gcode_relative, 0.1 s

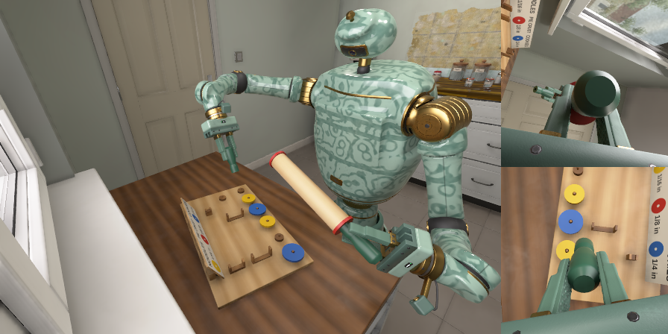R 538 -117 188, -2 51 -86, 96 25 12, 28. L 468 309 161, 65 -73 23, 1 31 95, 25. Base. Camera 807 528 520, -41 -78 -48, -87 49 -5

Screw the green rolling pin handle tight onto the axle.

T1 G91 G1 X-5.0 Y7.0 Z7.9 A3.9 B-0.1 C0.2 S1.2
T2 G91 G1 X0.0 Y0.0 Z0.0 A0.0 B0.0 C0.0 S0.9
